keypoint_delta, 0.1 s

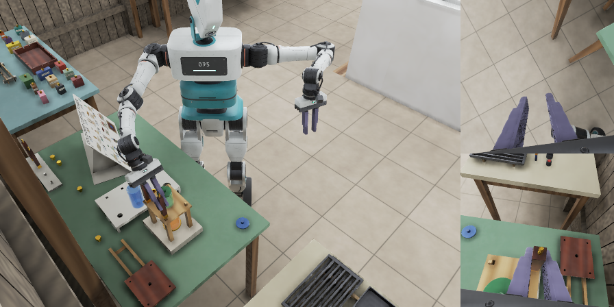R -283 1110 822, 40 81 -43, -73 0 -68, 17. L 321 1105 1216, 7 98 -16, -92 0 -38, 32. Base. Camera 2112, -2 72 70, 100 3 0

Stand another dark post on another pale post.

R499505500489500489514500511 L500500500 B500500500
